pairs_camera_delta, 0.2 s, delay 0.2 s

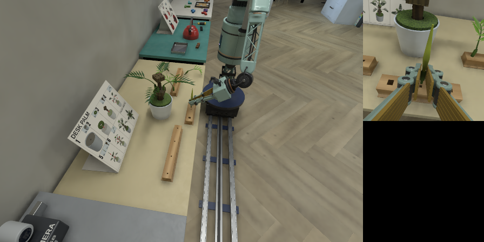R 72 -124 1172, -82 30 49, 15 -71 68, 11. Base. Camera 1583, 2 -69 -72

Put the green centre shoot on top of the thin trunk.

position x=+0 y=-14 z=-14 rotation rx=+0.1 ry=-0.2 rz=+0.2 grip=-11 | base forward=+0 left=+0 turn_left=+0.0
